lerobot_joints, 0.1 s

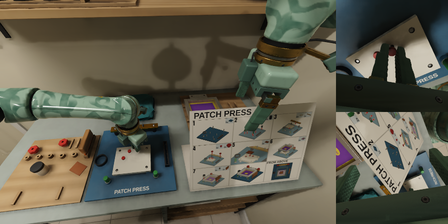R joints 128 46 -99 117 -102 113 -48, 396 -186 325, 0 0 -100, -99 17 0, 110. L joints 94 35 -107 110 107 -88 65, 427 135 74, 0 0 -100, -61 -79 0, 12. Torso joints 332. Base. Camera 150 2 550, 71 1 -71, 2 -100 0
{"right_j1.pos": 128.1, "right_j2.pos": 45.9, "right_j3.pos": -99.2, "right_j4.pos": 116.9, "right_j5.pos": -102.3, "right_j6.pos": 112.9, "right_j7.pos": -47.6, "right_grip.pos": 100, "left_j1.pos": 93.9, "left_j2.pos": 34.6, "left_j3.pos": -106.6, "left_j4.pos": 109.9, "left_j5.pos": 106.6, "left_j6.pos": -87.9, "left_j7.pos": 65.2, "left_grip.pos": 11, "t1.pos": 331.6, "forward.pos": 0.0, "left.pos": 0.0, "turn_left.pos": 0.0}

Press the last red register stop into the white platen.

{"right_j1.pos": 128.1, "right_j2.pos": 45.9, "right_j3.pos": -99.2, "right_j4.pos": 116.9, "right_j5.pos": -102.3, "right_j6.pos": 112.9, "right_j7.pos": -47.6, "right_grip.pos": 100, "left_j1.pos": 93.2, "left_j2.pos": 34.4, "left_j3.pos": -106.7, "left_j4.pos": 109.4, "left_j5.pos": 105.8, "left_j6.pos": -87.4, "left_j7.pos": 64.9, "left_grip.pos": 0, "t1.pos": 331.6, "forward.pos": 0.0, "left.pos": 0.0, "turn_left.pos": 0.0}
